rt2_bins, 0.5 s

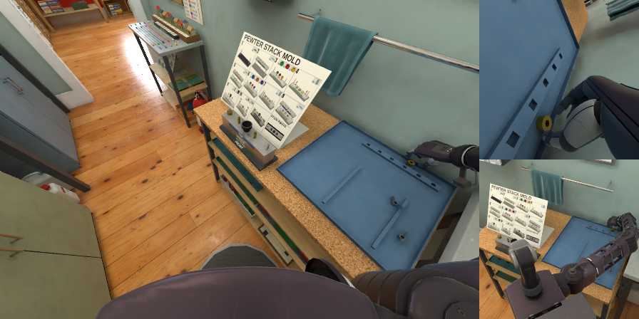R 425 -642 35, 20 -35 -91, 86 50 0, 16, tips 13 19 104, 13 59 105, 6 37 62, -8 34 55, -18 32 50. Base. Camera 122 -6 506, 57 -2 -82, -3 -100 0

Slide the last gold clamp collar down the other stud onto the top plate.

0 131 125 115 129 128 130 207 128 128 128 128 128 128 128 128 128 128 128 128 128 128 128 128 128 128
